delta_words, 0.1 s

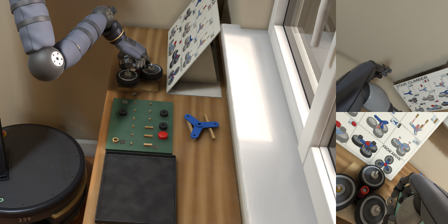R -39 973 1422, 0 100 -1, 100 0 -4, 7, tips 18 30 107, 18 61 108, 6 43 69, -10 41 61, -22 40 55. L 102 502 1655, 0 100 0, -97 0 -24, 96, tips 15 12 123, 21 -106 124, 4 -106 125, -13 -107 122, -28 -104 102. Camera 1815, 5 63 78, 100 -8 0

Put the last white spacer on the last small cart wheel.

R left 8 up 7 away 53 tipaway 0 close 3t500501499i500497499m500500500r500500500l500500500 L down 1
